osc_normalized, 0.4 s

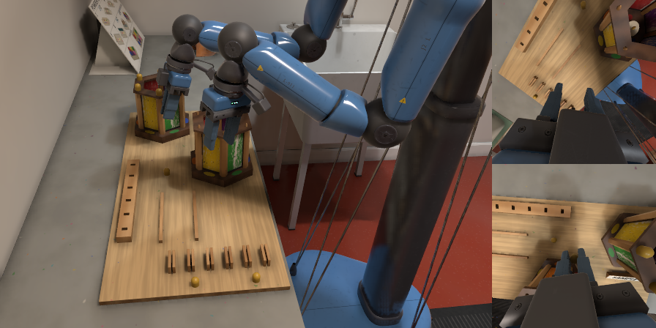R 571 -155 161, 27 7 -96, 26 -97 0, 16. L 453 84 221, 14 -6 -99, -86 -51 -9, 42. Base. Camera 521 883 726, -13 -81 -58, -99 13 4

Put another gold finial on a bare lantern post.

[-0.411, 0.073, 0.236, 0.000, 0.000, 0.000, 1.00, 0.000, 0.000, 0.000, 0.000, 0.000, 0.000, 0.11, 0.000, 0.000, 0.000]
